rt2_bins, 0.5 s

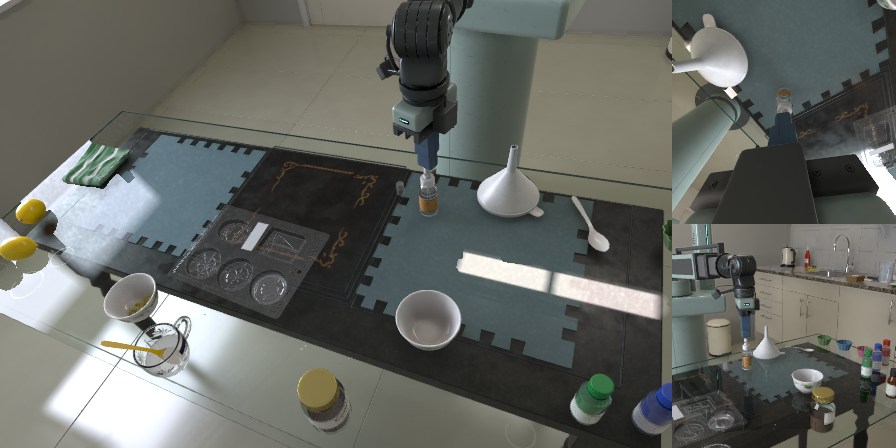R 630 146 125, 0 0 -100, 98 -19 0, 0. Camera 1136 413 628, -47 -48 -74, -55 82 -18

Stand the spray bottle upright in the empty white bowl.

0 128 128 128 128 128 128 146
